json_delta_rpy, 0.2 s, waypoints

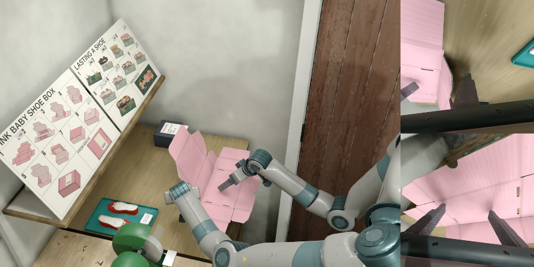R 696 -216 909, 55 -16 -82, 27 96 -1, 110. L 815 -34 910, 38 -51 -77, 75 66 -6, 0. Base. Camera 103 865 2159, 44 -64 -63, -84 -54 -4

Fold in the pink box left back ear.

{"right": {"position": {"x": 13.7, "y": -9.4, "z": 11.4}, "rotation": {"roll": 0.6, "pitch": 3.9, "yaw": 7.5}}, "left": {"position": {"x": 3.6, "y": 4.8, "z": -1.2}, "rotation": {"roll": 3.3, "pitch": -1.9, "yaw": -1.6}}, "base": {"forward": -0.1, "left": 0.0, "turn_left": 0.0}}
